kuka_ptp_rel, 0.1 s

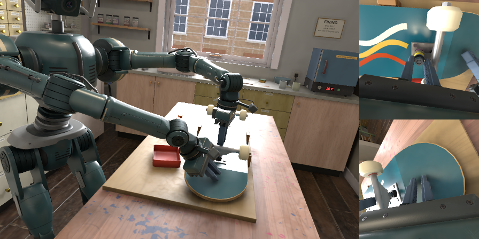R joints 87 -5 -114 45 -58 29 -147, 639 136 70, 36 59 -72, 18 -80 -57, 11. L joints 98 35 -104 65 -80 85 -138, 583 266 129, -1 1 -100, 23 -97 -1, 23. Torso joints 417. Base. Camera 946 -551 492, -53 78 -32, 81 58 10

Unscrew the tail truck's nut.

R: GRIP(11.5)
